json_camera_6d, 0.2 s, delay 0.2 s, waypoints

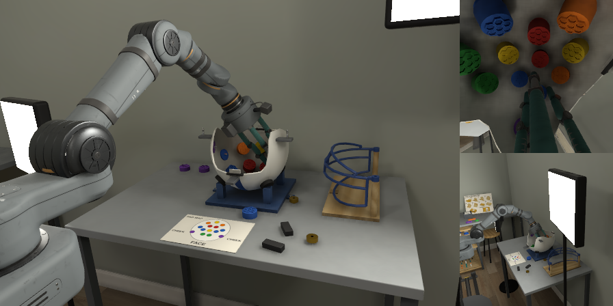R 131 12 1040, 59 72 37, -15 -36 92, 47. Base. Camera 437, -7 -96 -29
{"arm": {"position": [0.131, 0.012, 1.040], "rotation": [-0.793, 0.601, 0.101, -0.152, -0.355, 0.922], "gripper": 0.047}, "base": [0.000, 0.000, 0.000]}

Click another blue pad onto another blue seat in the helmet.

{"arm": {"position": [0.141, 0.017, 1.036], "rotation": [-0.793, 0.600, 0.110, -0.139, -0.352, 0.926], "gripper": 0.037}, "base": [0.000, 0.000, -0.002]}
